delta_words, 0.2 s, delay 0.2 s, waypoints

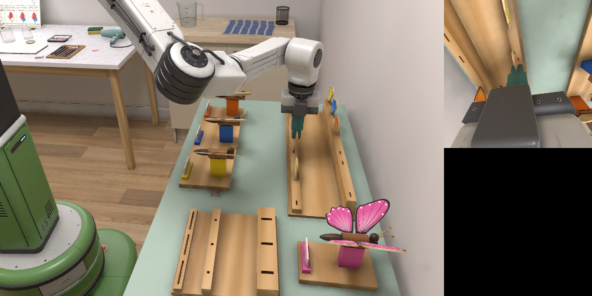R 199 546 876, 0 100 0, -99 0 13, 2. Base. Camera 638, -1 56 83, 100 2 0

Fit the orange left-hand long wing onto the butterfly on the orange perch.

R up 4 near 1 tipaway 1 close 2 B500500500
